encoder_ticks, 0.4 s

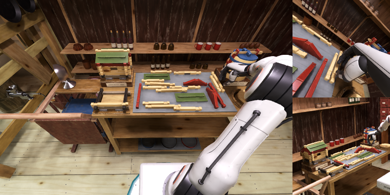R joints 43 30 85 40 45 -88, 675 -396 77, 18 -1 -98, 98 -2 18, 26, tips 21 43 177, 34 90 178, 9 91 178, -14 57 94, -30 55 85. Torso joints 369. Base. Camera 20 154 634, 67 0 -74, -1 -100 0
2541,2389,3010,2498,2561,1049,26,21,43,177,34,90,178,9,91,178,-14,57,94,-30,55,85,369,0,0,2048

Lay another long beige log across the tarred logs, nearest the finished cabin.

2545,2403,3019,2534,2557,1010,27,21,42,177,33,90,178,9,91,178,-14,57,94,-30,55,85,369,0,0,2048
